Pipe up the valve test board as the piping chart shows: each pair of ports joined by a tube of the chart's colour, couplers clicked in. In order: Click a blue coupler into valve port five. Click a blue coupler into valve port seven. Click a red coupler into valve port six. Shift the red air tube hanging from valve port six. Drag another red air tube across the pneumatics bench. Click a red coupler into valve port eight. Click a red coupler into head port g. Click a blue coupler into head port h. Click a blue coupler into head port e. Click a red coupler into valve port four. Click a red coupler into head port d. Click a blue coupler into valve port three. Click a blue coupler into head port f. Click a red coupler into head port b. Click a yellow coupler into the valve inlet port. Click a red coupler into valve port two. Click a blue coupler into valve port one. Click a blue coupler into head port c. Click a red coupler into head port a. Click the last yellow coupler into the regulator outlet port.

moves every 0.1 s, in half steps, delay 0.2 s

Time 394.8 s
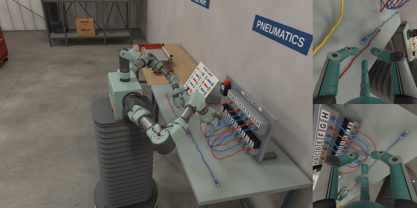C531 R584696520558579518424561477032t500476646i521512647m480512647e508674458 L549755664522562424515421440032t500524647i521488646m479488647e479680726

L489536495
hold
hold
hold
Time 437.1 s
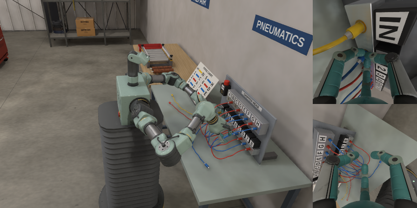C531 R592696497559579515423561482032t500476646i521512647m480512647e512674440 L631755632583554492551428547005t500507640i512500643m488500643e530701680

hold
L492498498i482506489m517506489
L496498499t500502501i491501495m510499495
Lt500512504i503494501m498492501
L494496500t500516506i509491504m492488504
L492498500t500514505i510490504m489490504
L493496502t500511504i508490503m491491503
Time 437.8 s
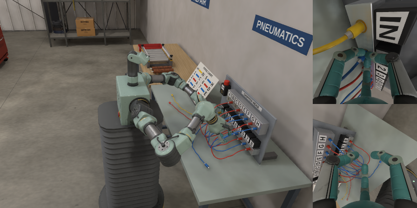C531 R592696497560579515423561482032t500476646i521512647m480512647e512674440 L631755631583555491552429547015t500515643i516496644m486495644e530700680

L491492503t500510504i502495501m497497501
L484488506t500510504i499498500e498488508
L468478515t500511504m501501500
L450466529502500501500
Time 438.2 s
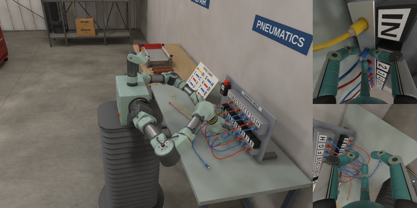C531 R592696497559579515423561482032t500476646i521512647m480512647e512674440 L629755631583555491552429547032t500521646i522488647m478487647e530700681

L425448542505506506500
L401434550507514512500t500498499
L384424551509520519500t500495498
L376422544511526524500t500495498
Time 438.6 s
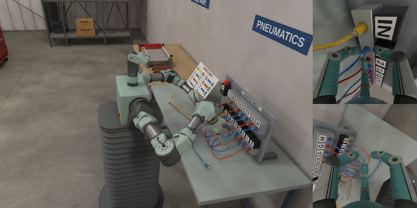C531 R592696497559579515423561482032t500476646i521512647m480512647e512674440 L622750635582556491553429546036t500530649i521488647m479488647e524694690

L370424528515530527500t500497499
L368426508517534528500
L371436478519538529500t500499500
L376446448519540529500
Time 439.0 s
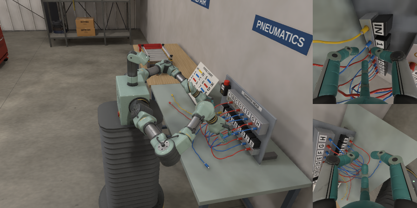C531 R592696497560579515423561482032t500476646i521512647m480512647e512674440 L601737641572567484569434531032t500524647i521488647m479488647e513676701

L385460417519542527500
L395472397520544525500
L406482384519546520500
L416488377518546516500
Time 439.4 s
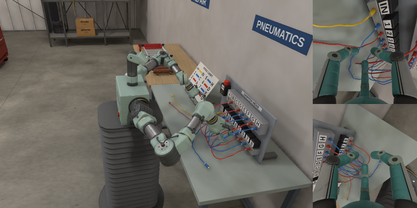C531 R592696497560579515423561482032t500476646i521512647m480512647e512674440 L582730631558578477581443508032t500524647i521488647m479488647e511661700

L427496369516548509500
L439502364513548504500
L454514361511548499500
L469520359507548496500
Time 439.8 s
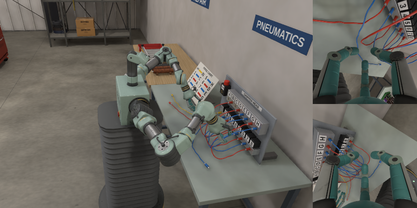C531 R592696497559579515423561482032t500476646i521512647m480512647e512674440 L571729613547584472584448485032t500524647i521488647m479488647e519653688

L486530358505548491500
L501536358500548485500
L513542360495546482500
L521546362491544481500
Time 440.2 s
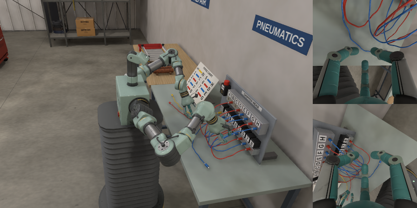C531 R592696497560579515423561482032t500476646i521512647m480512647e512674440 L567733591540585465576448461032t500524647i521488647m479488647e531656673

L526548364490542478500
L528548364488542478500
L528550364484538476500
L530550365484536476500
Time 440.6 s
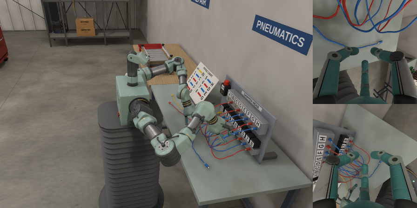C531 R592696497559579515423561482032t500476646i521512647m480512647e512674440 L570740568539579453559439447032t500524647i521488647m479488647e540669659

L530554367482534478500
L530558371484530478500
L527568391484524483500
L522572415489518486500
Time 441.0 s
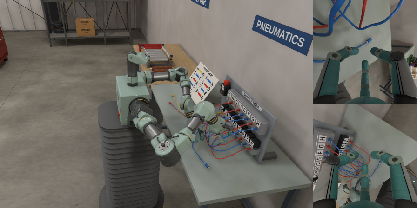C531 R592696497560579515423561482032t500476646i521512647m480512647e512674440 L576750544536569438538428442032t500524647i521488647m479488647e545684646

L516566446492510491500
L511554470
L506534487
hold
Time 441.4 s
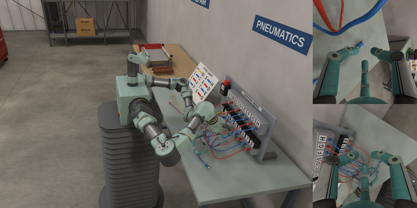C531 R592696497560579515423561482032t500476646i521512647m480512647e512674440 L579760532535564432529423443032t500524647i521488647m479488647e545696636

hold
hold
hold
L502502492
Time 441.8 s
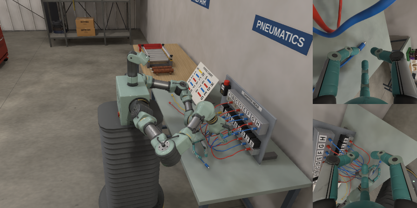C531 R592696497560579515423561482032t500476646i521512647m480512647e512674440 L579763531535564431529423443032t500524647i521488647m479488647e545698635

L507508483
L510514474500498500500e498514466
L514518469
L514520467500496500500
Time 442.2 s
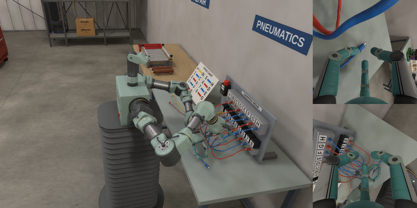C531 R592696497560579515423561482032t500476646i521512647m480512647e512674440 L581765528535564431529423443032t500524647i521488647m479488647e545699633

L514520469
L509520478
L506518487501498498500
L502516494
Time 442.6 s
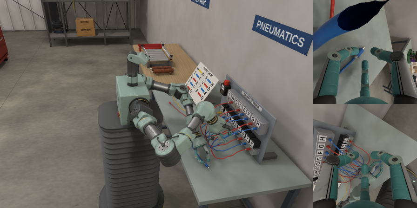C531 R592696497560579515423561482032t500476646i521512647m480512647e512674440 L583768524536564432530423444032t500524647i521488647m479488647e544702626

L499512498
L498508501
L498506501
L496504501
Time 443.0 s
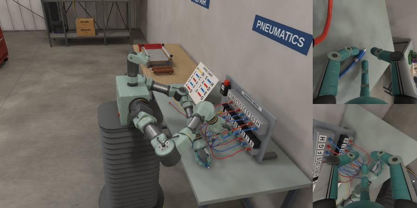C531 R592696497560579515423561482032t500476646i521512647m480512647e512674440 L584770523537564432530423444032t500524647i521488647m479488647e544704625

L496504501m501500500
L496506501t500496499i495503498m505503498
L497508503t500497500i497502500m503502500
L497510503i498501499m502501499
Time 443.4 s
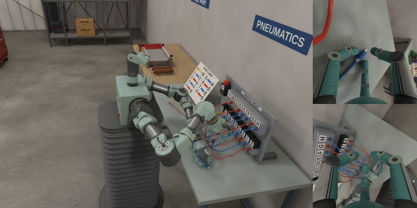C531 R592696497560579515423561482032t500476646i521512647m480512647e512674440 L584772523537564432530423444030t500523646i520488646m480489646e544705625

L497510503t500494498i493504497m508504497
L498506501t500499500i499501500m501500500
Lt500494498i493504498m507504498
Lt500491496i488506494m512506494
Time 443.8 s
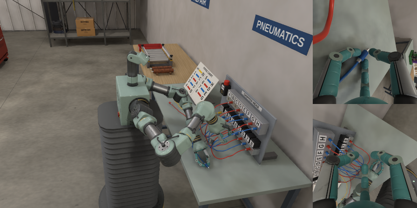C531 R592696497560579515423561482032t500476646i521512647m480512647e512674440 L584773523537564432530423444019t500518646i515492645m485492645e543707625

hold
Lt500494496i487505493m512505493
Lt500495497i486505492m514505492
L495488503t500496498
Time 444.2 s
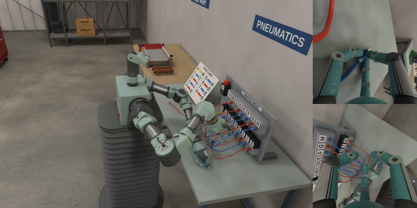C531 R592696497559579515423561482032t500476646i521512647m480512647e512674440 L584774523537564432530423444010t500510642i514495644m487496644e543707624

L495478503t500497499
L497464503m514504493
L498456501
L498450501i486504493
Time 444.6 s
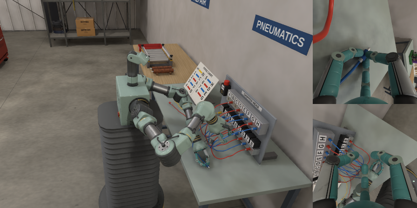C531 R592696497560579515423561482032t500476646i521512647m480512647e512674440 L584772523537564432530423444009t500510642i513495643m487496644e544705625

L496450501
L496462501
L496476501i485504493m515503493
hold
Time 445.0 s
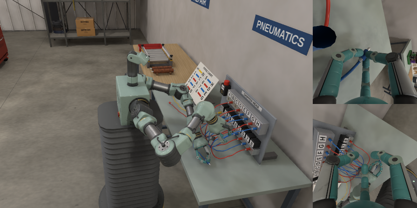C531 R592696497560579515423561482032t500476646i521512647m480512647e512674440 L584764523537564432530423444009t500510642i513495644m487496644e545699626

Li485504492
hold
Lt500498499m515503492
hold
hold
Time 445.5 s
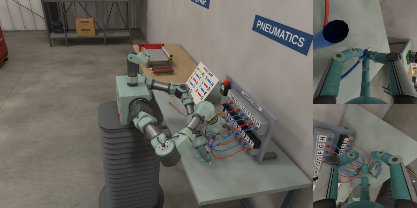C531 R592696497560579515423561482032t500476646i521512647m480512647e512674440 L584764523537564432530423444009t500510642i514495644m487495644e545698626

Li484503492
L497494503
L496474505e502490501
L493448508498498499500e505470512
L485416521496492499500e505464537
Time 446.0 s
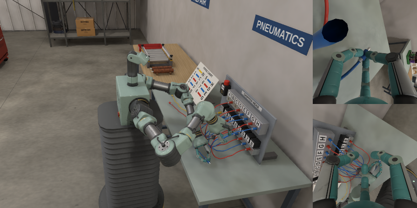C531 R592696497560579515423561482032t500476646i521512647m480512647e512674440 L584762523537564432530423444009t500510642i513495644m487495644e545698626

L476392539492482498500
L467376553489474495500m516503492
L463368562486466492500
L462370570486462492500
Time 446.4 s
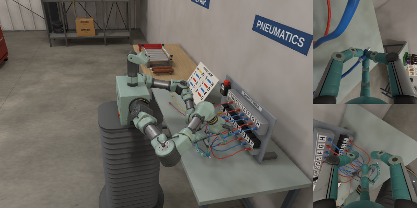C531 R592696497559579515423561482032t500476646i521512647m480512647e512674440 L581749527542561433533421448009t500510642i513495644m487495644e546693634

L466374578484458489500
L474380586486456490500i484503491
L482388595486454490500e493466550
L494396605488452490500m516502491e494460548
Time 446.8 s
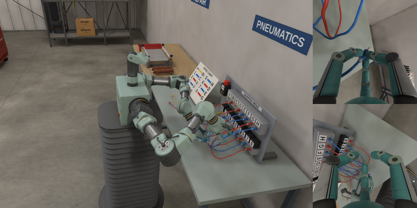C531 R592696497560579515423561482032t500476646i521512647m480512647e512674440 L576729539559554440539416462009t500510642i513495644m487495644e545688644

L501408613490450493500t500499500
L512418621493450494500
L521426623495448496500i483503491m516502492
L531432624498448501500
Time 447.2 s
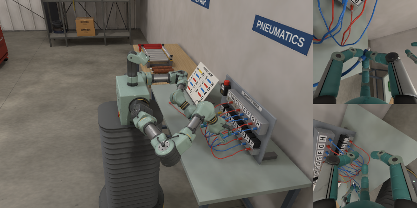C531 R592696497560579515423561482032t500476646i521512647m480512647e512673440 L577714556575548454543412478009t500510642i513495644m487495644e544682652

L540438625499448504500
L553446622500448506500
L566454622500450508500
L580468614499452510500
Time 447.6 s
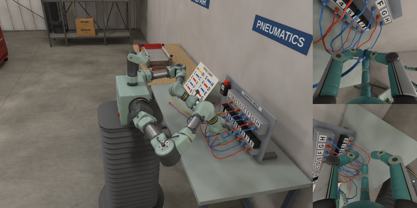C531 R592696497560579515423561482032t500476646i521512647m480512647e512674440 L583704576584548475548412492009t500510642i513495644m487495644e541671660

L593482607498454512500
L604504590498456514500e499506502
L613524574498458514500e511528484
L620544553498462512500
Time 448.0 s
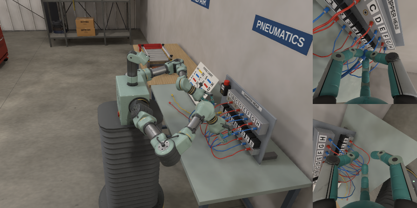C531 R592696497560579515423561482032t500476646i521512647m480512647e512674440 L597701593585553497553415506009t500510642i513495644m487495644e538667665

L622556539499466510500
L615556528498476508500
L606548524499486504500i482503491m517502491
L584532519
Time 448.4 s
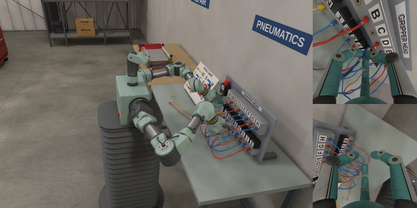C531 R592696497559579515423561482032t500476646i521512647m480512647e512674440 L619710602579559513557420518009t500510642i513494644m487495644e541673659

L562518515
L535506508t500500501
hold
L504498501i482504490
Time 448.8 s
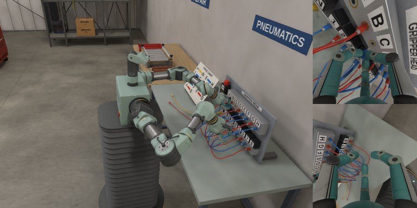C531 R592696497560579515423561482032t500476646i521512647m480512647e512674440 L629714604579560514557420519009t500510643i513494644m487495644e543678655

Lt500500499
hold
hold
hold
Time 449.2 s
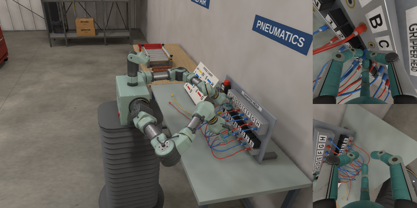C531 R592696497560579515423561482032t500476646i521512647m480512647e512674440 L630714604579559514557420519009t500510642i513494644m487495644e543678654

hold
Lt500500501
hold
hold
hold
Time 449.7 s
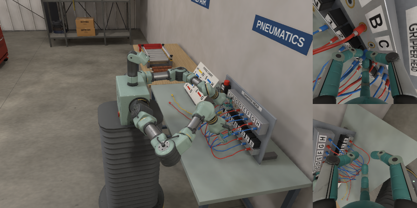C531 R592696497560579515423561482032t500476646i521512647m480512647e512674440 L630714604579559514557420519010t500510643i513494644m487495644e543678654

Lm518501491
hold
hold
hold
hold
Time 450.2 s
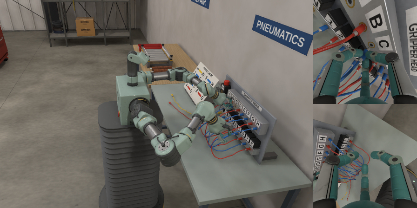C531 R592696497560579515423561482032t500476646i521512647m480512647e512674440 L630714604579559514557420519009t500510643i513494644m487495644e543678654

hold
hold
Li481504490
hold
Lt500501500
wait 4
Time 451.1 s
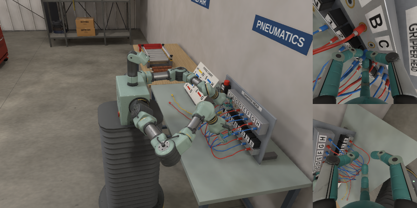C531 R592696497560579515423561482032t500476646i521512647m480512647e512674440 L630714604579559514557420519010t500511643i513494644m487495644e543678654

hold
hold
Li481504489
hold
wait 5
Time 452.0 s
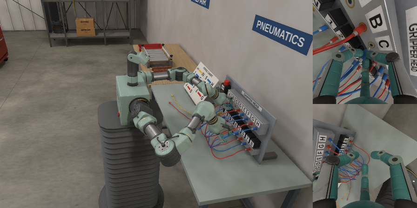C531 R592696497560579515423561482032t500476646i521512647m480512647e512674440 L630714604579559514557420519010t500511643i513494644m487495644e543678654

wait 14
L503498505
L510498507499502502500
L515498507
L515496505
L513496504t500501501
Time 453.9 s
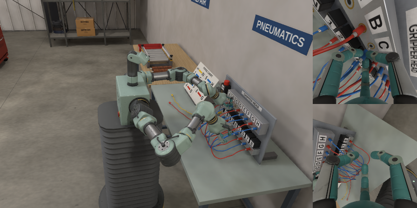C531 R592696497560579515423561482032t500476646i521512647m480512647e512674440 L632714604579560513557420518010t500511643i513494644m487495644e543679654

L510496503
L507498504
L505498504
Lt500499500i482504490
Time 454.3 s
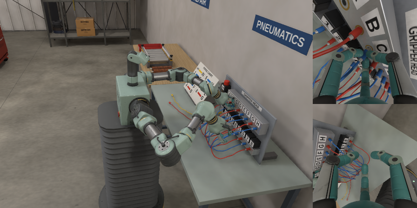C531 R592696497560579515423561482032t500476646i521512647m480512647e512674440 L634714605579560513558420518011t500512643i513494644m487495644e543679653

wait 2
Lt500497498i479506487m521503488
L503498505t500494496i476508484m524505485
L507496506i475508484
L510496507499498498500
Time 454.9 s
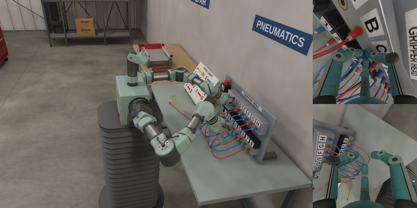C531 R592696497560579515423561482032t500476646i521512647m480512647e512674440 L634714605579560513558420518010t500511643i513494643m488495643e544679653

L512496508t500496498
L512498508t500497499i475508484m524505485
L512498508
L516498509i475507484
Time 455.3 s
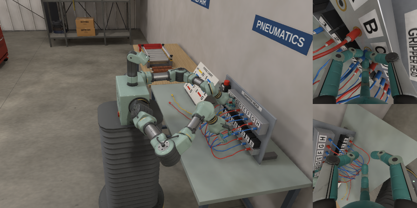C531 R592696497560579515423561482032t500476646i521512647m480512647e512674440 L635714605579560513557420519008t500509641i513494643m488495643e544679652

L518498510m525506485
L520498510i476507485
L520500510
hold
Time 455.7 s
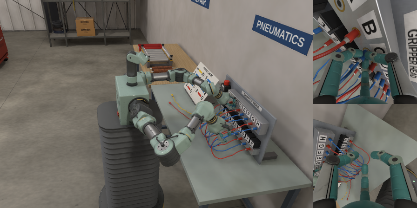C531 R592696497560579515423561482032t500476646i521512647m480512647e512673440 L637713605579560513557420519008t500508641i513493643m488494643e544680651

Lt500493496i480511488m519511488
L510500509
L504500507
L495502503t500497498
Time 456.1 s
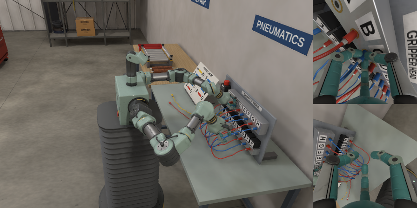C531 R592696497560579515423561482032t500476646i521512647m480512647e512673440 L638713605579560513557420519006t500505640i513494643m488495643e544680650

L489502503
L485502502
L483502501
hold
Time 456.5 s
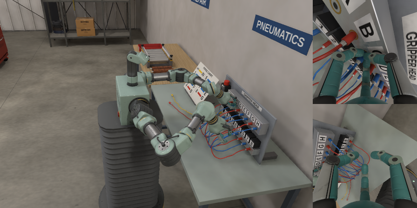C531 R593696497559579515423561482032t500476646i521512647m480512647e512674440 L638713606579559513557420519004t500505639i512498643m488499643e544679651

L485500500
hold
hold
hold
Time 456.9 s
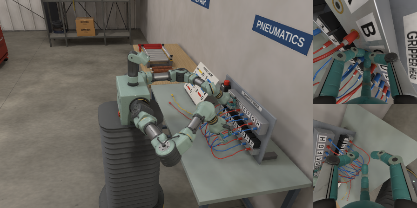C531 R593696497559579515423561482032t500476646i521512647m480512647e512674440 L637714606580559514556420519005t500506640i512500643m487500643e544679652

hold
hold
hold
Li482505489m519505488
L495498503t500498498i484502491m516503490
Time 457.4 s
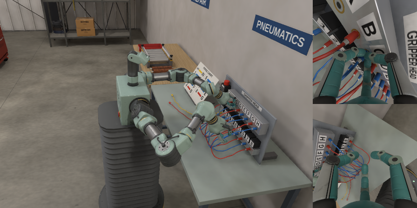C531 R592696497560579515423561482032t500476646i521512647m480512647e512674440 L636714606580559513556420519004t500506640i512501642m488501643e544679652

L499498504t500506503i494497498m506497497
Lt500515506i505490503m495490503
L497498503t500516506i509488504m491488504
L493498502t500511504i511489505m491487505
L493496502t500511504i507492503
L491492502t500511504i502497501m498498501
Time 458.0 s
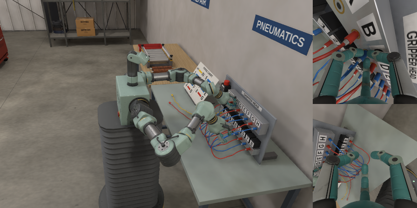C531 R592696497560579515423561482032t500476646i521512647m480512647e512674440 L636714606579559513557420519021t500516644i517492645m482492646e544679652

L483486501t500511504i499500500m500501500
L468472501t500511503m501501499
L449458501499498502500t500510503
L421450512500488508500
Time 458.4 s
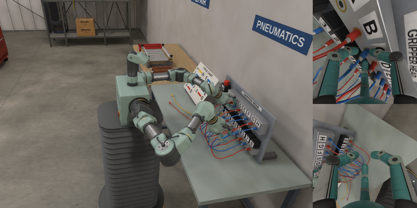C531 R592696497559579515423561482032t500476646i521512647m480512647e512674440 L635713605579559513557420519032t500522646i521487647m478488647e543679653

L398452526498478514500t500497500
L389474548496468522500t500494499
L392498568494460525500t500495498e479444535
L404522582492456527500t500497499
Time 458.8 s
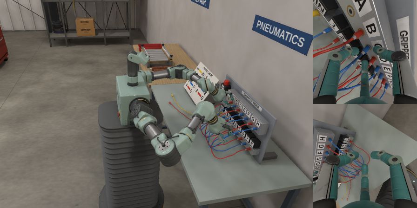C531 R592696497560579515423561482032t500476646i521512647m480512647e512674440 L621706608575564519559423525033t500526648i520488647m480488647e541671658

L413534587492454527500
L422540587490454526500
L427542584488454526500
L429542583487452523500
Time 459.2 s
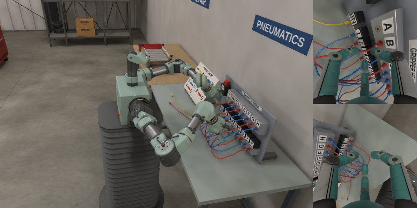C531 R592696497560579515423561482032t500476646i521512647m480512647e512674440 L608710619561573530561432540031t500524647i520488647m479488647e538664664

L429542583485450521500
L430540581487450517500
L430540581488450513500
L430542581490450512500
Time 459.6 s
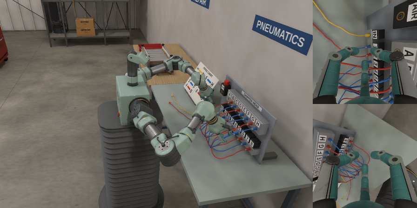C531 R592696497559579515423561482032t500476646i521512647m480512647e512674440 L596718634541583539555444562031t500524647i520488647m479488647e534661671

L431542582493448508500
L431542582496448507500
L431542582499448504500
L430542581502448501500
